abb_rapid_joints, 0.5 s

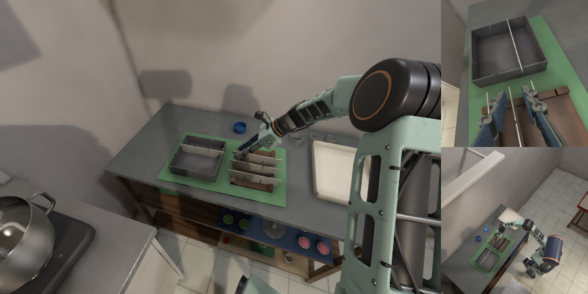R joints -20 43 7 91 45 52 65, 474 390 125, -19 59 -78, 95 32 1, 31. Torso joints 346. Base. Head 33 46. Camera -13 179 684, 58 38 -72, 55 -84 0
MoveAbsJ [-19.6,43.3,6.6,90.6,45.1,51.6,64.9], vmax, fine, tool0;
g_MoveTo 31.0;
Set_torso [346.4];
Set_base [0.0,0.0,0.0];
Set_head [33.3,45.8];

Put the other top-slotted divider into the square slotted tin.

MoveAbsJ [-11.9,42.5,4.8,93.3,43.1,55.9,57.8], vmax, fine, tool0;
Set_base [0.0,0.1,0.0];
Set_head [33.2,45.7];
